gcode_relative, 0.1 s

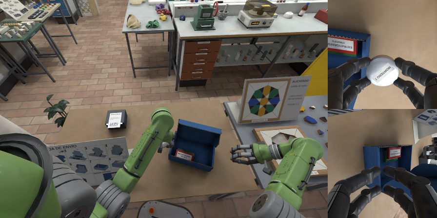R 417 -257 164, -2 72 -69, 5 69 72, 3, tips 18 -9 147, 18 9 146, -18 9 146, -18 -10 146. L 421 93 143, 11 1 -99, -5 100 1, 36, tips 19 26 146, 18 -26 146, -18 -26 146, -18 26 146. Base. Camera 105 16 838, 60 14 -79, 22 -97 0

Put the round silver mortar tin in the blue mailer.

T1 G91 G1 X0.0 Y0.0 Z0.0 A0.0 B0.0 C0.0 S3.0
T2 G91 G1 X-1.2 Y-25.3 Z-3.8 A0.2 B0.3 C-1.5 S21.5
